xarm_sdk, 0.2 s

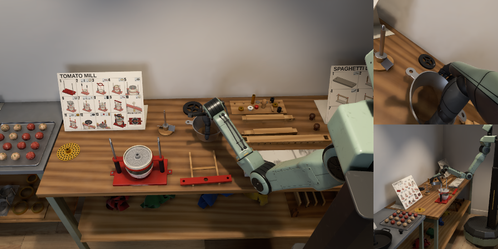R 618 371 884, 2 0 -100, 100 2 2, 115, tips 21 -28 139, 28 138 142, 5 138 143, -16 133 142. Base. Camera -423 375 1948, 70 7 -72, 8 -100 -2
arm.set_servo_cartesian([617.6, 370.8, 884.5, 178.9, -0.2, 91.3])
arm.set_gripper_position(850)
arm.move_thumb(21.1, -28.1, 139.4)
arm.move_index(27.8, 138.0, 142.1)
arm.move_middle(4.7, 137.9, 142.6)
arm.move_ring(-15.8, 133.1, 141.8)
base.move(0.0, 0.0, 0.0)

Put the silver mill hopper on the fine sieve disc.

arm.set_servo_cartesian([599.4, 407.6, 914.3, 178.9, -0.2, 92.3])
arm.move_thumb(18.9, -14.1, 144.4)
arm.move_index(27.3, 120.0, 148.4)
arm.move_middle(4.9, 129.7, 144.8)
arm.move_ring(-15.7, 130.6, 142.7)
